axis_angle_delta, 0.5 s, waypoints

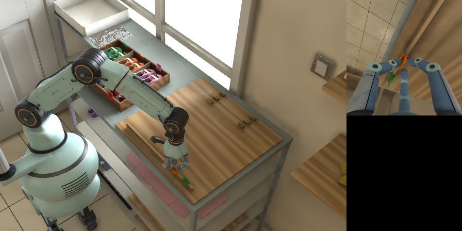R -524 -323 876, 0 0 -100, 0 -100 0, 18, tips 0 -17 146, 15 8 146, -15 8 146. Base. Camera -1265 308 2144, 54 -45 -71, -63 -77 1

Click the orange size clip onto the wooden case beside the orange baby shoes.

position: 0.0 0.0 -1.1; gripper: 1.8; thumb: 0.0 0.0 0.0; index: 0.0 0.0 0.0; middle: 0.0 0.0 0.0
base: 0.0 0.0 0.0
